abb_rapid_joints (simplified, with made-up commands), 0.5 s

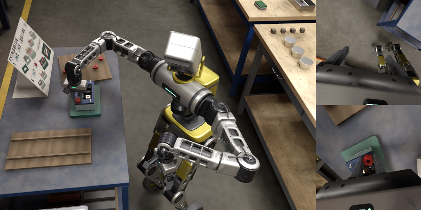R joints 46 84 -47 109 -93 91 159, 362 -420 98, -1 1 -100, 70 -72 -1, 29. L joints 105 63 -93 123 101 -95 41, 360 241 182, 1 1 -100, -32 -95 -1, 110. Torso joints 420. Base. Camera 909 744 1320, -49 -51 -71, -76 65 6
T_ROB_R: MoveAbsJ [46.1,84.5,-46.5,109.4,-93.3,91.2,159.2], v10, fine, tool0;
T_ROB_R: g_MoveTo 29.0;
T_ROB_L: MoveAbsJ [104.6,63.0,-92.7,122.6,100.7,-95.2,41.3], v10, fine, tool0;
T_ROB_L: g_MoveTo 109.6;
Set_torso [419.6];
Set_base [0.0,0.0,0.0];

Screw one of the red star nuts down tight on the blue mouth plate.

T_ROB_R: MoveAbsJ [45.9,84.2,-45.8,109.4,-93.6,91.9,117.2], v10, fine, tool0;
T_ROB_R: g_MoveTo 39.0;
